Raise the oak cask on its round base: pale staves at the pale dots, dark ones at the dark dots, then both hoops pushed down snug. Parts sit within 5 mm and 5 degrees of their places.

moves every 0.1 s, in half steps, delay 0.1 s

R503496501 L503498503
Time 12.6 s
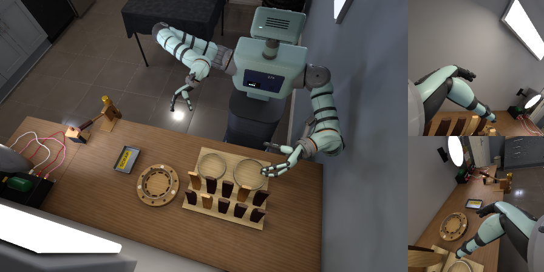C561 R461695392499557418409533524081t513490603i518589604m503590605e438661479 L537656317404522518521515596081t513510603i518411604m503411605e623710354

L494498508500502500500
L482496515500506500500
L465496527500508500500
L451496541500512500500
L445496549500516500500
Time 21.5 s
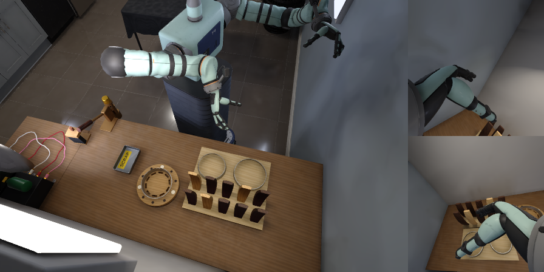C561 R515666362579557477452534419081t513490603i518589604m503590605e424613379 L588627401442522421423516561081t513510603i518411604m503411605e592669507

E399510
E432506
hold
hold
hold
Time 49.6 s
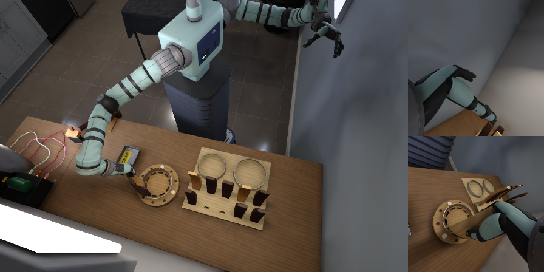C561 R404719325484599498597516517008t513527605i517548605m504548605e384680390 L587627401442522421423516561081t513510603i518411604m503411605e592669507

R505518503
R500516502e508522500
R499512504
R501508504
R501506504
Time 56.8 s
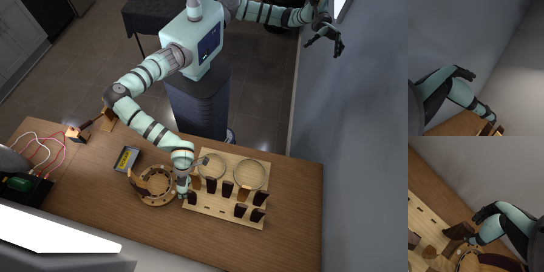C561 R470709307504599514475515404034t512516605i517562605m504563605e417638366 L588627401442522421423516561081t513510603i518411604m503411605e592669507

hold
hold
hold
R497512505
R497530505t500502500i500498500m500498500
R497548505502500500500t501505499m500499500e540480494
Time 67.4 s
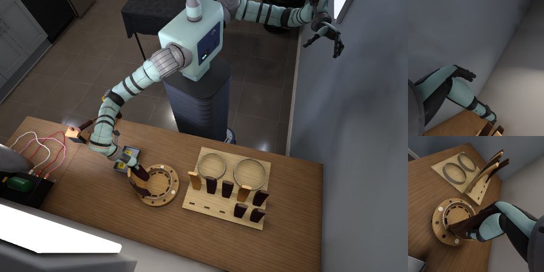C561 R406724337485599505590516458008t514526605i518547605m504547605e381696411 L587627401442522421423516561081t513510603i518411604m503411605e592669507

R500502502
R500502502
R498502502
R498504502
hold
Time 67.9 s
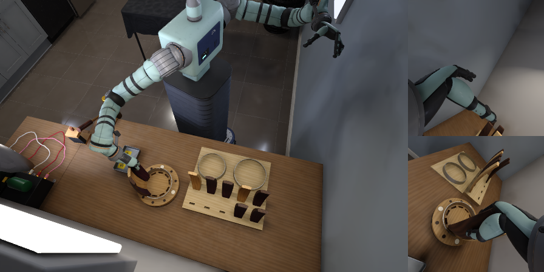C561 R407725337485599505590516458008t513526605i518547605m504547605e381697411 L587627401442522421423516561081t513510603i518411604m503411605e592669507

R500504502
hold
hold
R497492503
R495482505
R493472508
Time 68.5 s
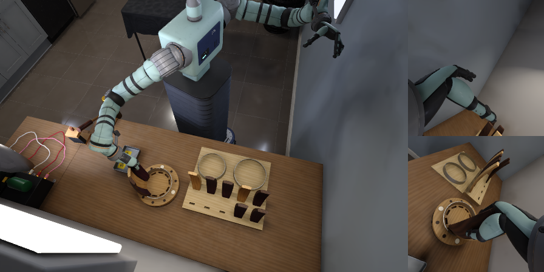C561 R406724337485599505590516458008t513526605i518547605m504547605e380696411 L587627401442522421423516561081t513510603i518411604m503411605e592669507

R492468510
R490470512
R492472510
R495482505
R498492502
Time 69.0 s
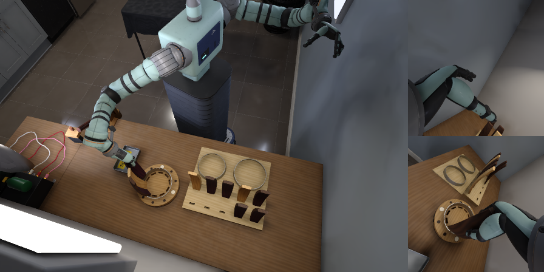C561 R404717339485599505590516458008t513526605i518547605m504547605e378691412 L587627401442522421423516561081t513510603i518411604m503411605e592669507

hold
hold
R502498502
R508500498502498500500
R511504496
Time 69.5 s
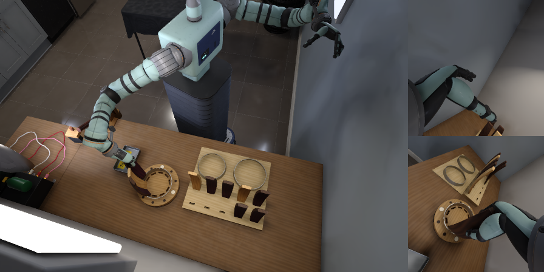C561 R405718338485599505590516459008t513526605i518547605m504547605e378691411 L587627401442522421423516561081t513510603i518411604m503411605e592669507

R511508496502500500500e508512490
R507512496e509516494
R504516499e508516498
R502516502
R501514504
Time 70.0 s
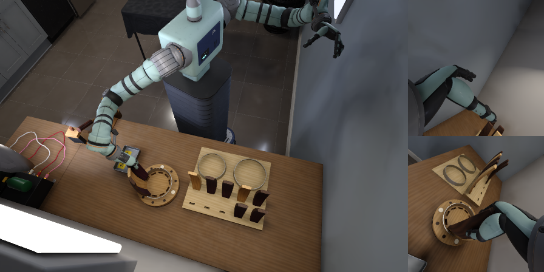C561 R406722337485599507590516459008t513526605i518547605m504547605e380694410 L587627401442522421423516561081t513510603i518411604m503411605e592669507

R499510504
R498506502
R500504502
R501504504t499515495i500493497
R501502504
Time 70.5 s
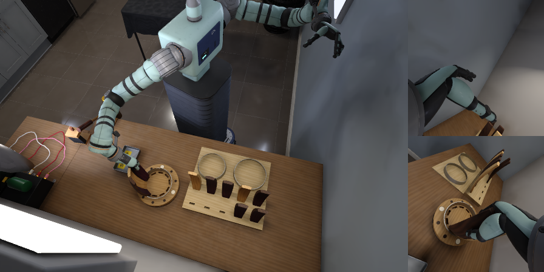C561 R406725337485599506590516459008t513526605i518547605m504547605e381696410 L587627401442522421423516561081t513510603i518411604m503411605e592669507

R500502502
hold
hold
hold
R499502504
R499510504
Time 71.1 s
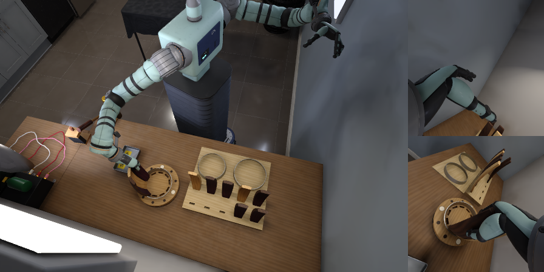C561 R406726337485599506590516459008t513526605i518547605m504547605e381697411 L587627401442522421423516561081t513510603i518411604m503411605e592669507

R500514502
R500512502
R500508502
R500506502
hold
